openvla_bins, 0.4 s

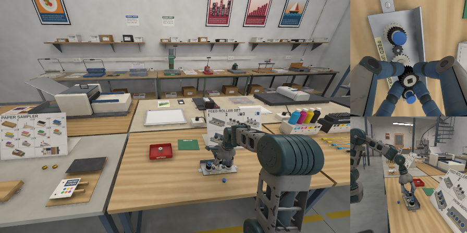R 270 262 801, 2 69 73, 73 -50 46, 27, tips 0 -23 157, 23 0 156, 0 23 157, -23 0 157. Base. Camera 702, 0 -87 -49

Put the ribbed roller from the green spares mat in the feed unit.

128 135 132 128 128 128 20 128 128 128 128 128 128 128 128 128 128 128 128 128 128 128
